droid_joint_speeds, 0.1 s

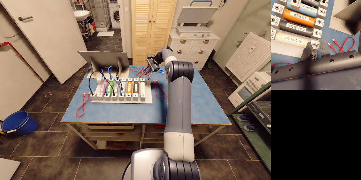R joints 4 62 36 38 83 48, 707 88 163, 5 60 -80, 83 42 37, 25. Torso joints 517. Base. Camera 21 155 692, 68 1 -74, 2 -100 0

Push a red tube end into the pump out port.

[0.06, -0.05, 0.05, -0.29, -0.12, -0.68, 0.77, 0.000, 0.000, 0.000, 0.00]
